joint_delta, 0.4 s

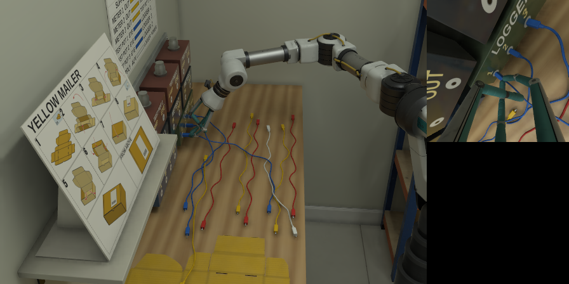R joints 93 90 -90 86 -104 52 23, 601 -655 69, 55 -24 -80, -74 30 -60, 48, tips 0 53 154, 5 18 199, -8 18 200. Torso joints 258. Base. Camera 891 946 1038, -20 -82 -53, -97 25 -3

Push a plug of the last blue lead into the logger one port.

R487519496530483474524486t500500500i485483493m516484494 B500500500
